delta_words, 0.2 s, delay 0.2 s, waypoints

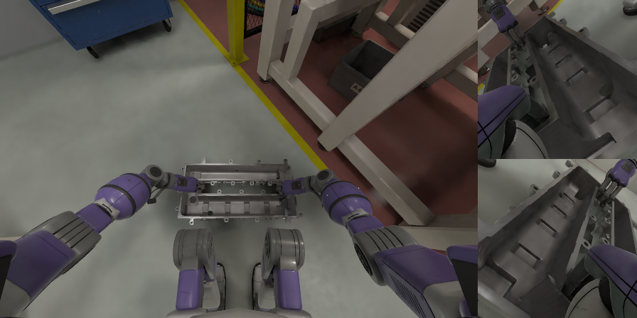R 223 778 129, 1 100 3, -100 1 0, 33, tips 17 13 125, 18 60 123, 4 61 124, -12 63 120. L -215 762 135, -2 100 0, -100 -2 0, 58, tips 15 -2 124, 20 -75 125, 4 -75 124, -13 -76 121. Base. Head 0 69. Camera 858, 0 93 36, 100 0 0

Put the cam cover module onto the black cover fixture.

R left 18 up 18 away 1 tipleft 1 close 15t503553480i502482492m500493497r500495500 L right 21 up 18 away 2 ccw 1 tipright 1 close 15t504444485i500522494m500509497r500506499 B500500500
